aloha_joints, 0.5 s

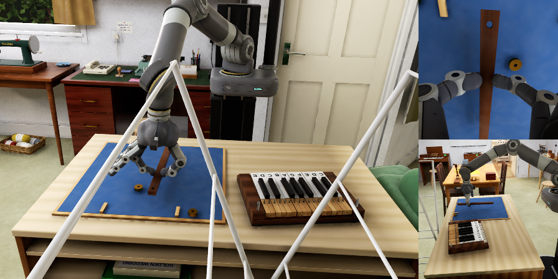R joints 35 57 29 68 -51 72 68, 714 -236 67, 0 -5 -100, -1 -100 5, 14, tips 0 -21 159, 30 123 159, 0 16 160, -30 121 159. Torso joints 787. Base. Camera 1553 -67 570, -91 -3 -42, -4 100 3
[0.602, 1.000, 0.504, 1.189, -0.890, 1.252, 1.195, 0.09, 0.000, -0.021, 0.159, 0.030, 0.123, 0.159, 0.000, 0.016, 0.160, -0.030, 0.121, 0.159, 0.787, 0.000, 0.000, 0.000]

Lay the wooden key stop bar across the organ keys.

[0.624, 0.834, 0.582, 1.466, -0.885, 1.168, 1.118, 0.00, 0.000, -0.011, 0.153, 0.030, 0.126, 0.155, 0.000, 0.002, 0.153, -0.030, 0.127, 0.155, 0.787, 0.000, 0.000, 0.000]
